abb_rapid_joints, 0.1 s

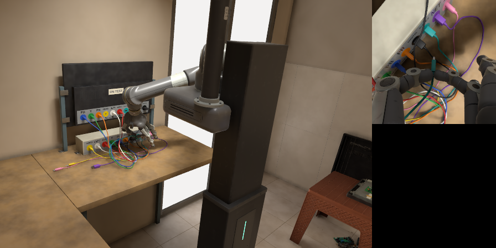R joints 50 101 65 112 77 -98 64, 586 -15 82, 29 -28 -91, -77 -63 -6, 1, tips 0 -14 159, 30 96 176, 0 10 161, -30 96 175. Torso joints 975. Base. Camera -623 775 675, 69 -65 -33, -66 -74 8
MoveAbsJ [49.8,100.9,65.1,111.7,77.2,-97.9,64.3], vmax, fine, tool0;
g_MoveTo 0.7;
Set_thumb [0.0,-14.1,159.3];
Set_index [30.3,96.3,176.0];
Set_middle [0.0,9.9,161.5];
Set_ring [-30.3,96.0,175.5];
Set_torso [975.4];
Set_base [0.0,0.0,0.0];

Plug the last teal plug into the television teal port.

MoveAbsJ [49.3,98.7,64.5,114.1,77.9,-100.1,65.5], vmax, fine, tool0;
g_MoveTo 0.4;
Set_thumb [0.0,8.8,141.8];
Set_index [30.3,96.0,176.1];
Set_middle [0.0,-24.9,132.2];
Set_ring [-30.3,95.3,175.7];
Set_base [-0.1,0.0,0.0];
